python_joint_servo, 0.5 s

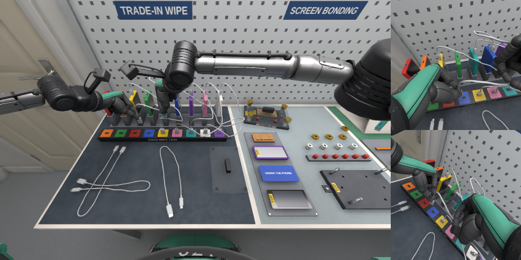R joints 100 20 -94 100 64 -61 72, 486 112 179, -7 20 -98, 94 35 1, 0, tips 18 40 107, 19 53 108, 7 44 64, -10 43 57, -22 42 52. L joints 114 75 -120 118 70 -37 72, 507 217 139, 4 -49 -87, -99 -16 4, 0, tips 16 -39 125, 17 -51 126, 6 -44 67, -10 -41 60, -22 -41 54. Torso joints 286. Base. Head 0 43. Camera 118 0 489, 67 0 -74, 0 -100 0
right.servo_j([1.740, 0.350, -1.634, 1.741, 1.123, -1.057, 1.252])
right.gripper.move(0.000)
right.move_thumb(0.018, 0.040, 0.107)
right.move_index(0.019, 0.053, 0.108)
right.move_middle(0.007, 0.044, 0.064)
right.move_ring(-0.010, 0.043, 0.057)
right.move_little(-0.022, 0.042, 0.052)
left.servo_j([1.992, 1.314, -2.094, 2.054, 1.226, -0.641, 1.262])
left.gripper.move(0.000)
left.move_thumb(0.016, -0.039, 0.125)
left.move_index(0.017, -0.051, 0.126)
left.move_middle(0.006, -0.044, 0.067)
left.move_ring(-0.010, -0.041, 0.060)
left.move_little(-0.022, -0.041, 0.054)
torso.move(0.286)
base.move(0.000, 0.000, 0.000)
head.move(-0.001, 0.756)

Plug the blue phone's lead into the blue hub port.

right.servo_j([1.636, 0.392, -1.718, 1.745, 0.985, -0.956, 1.285])
right.move_thumb(0.019, 0.045, 0.104)
right.move_index(0.020, 0.048, 0.105)
right.move_ring(-0.010, 0.043, 0.058)
left.servo_j([1.897, 1.211, -2.128, 1.967, 1.145, -0.542, 1.315])
left.move_thumb(0.016, -0.048, 0.123)
left.move_index(0.018, -0.044, 0.123)
left.move_ring(-0.010, -0.042, 0.059)
left.move_little(-0.021, -0.040, 0.055)
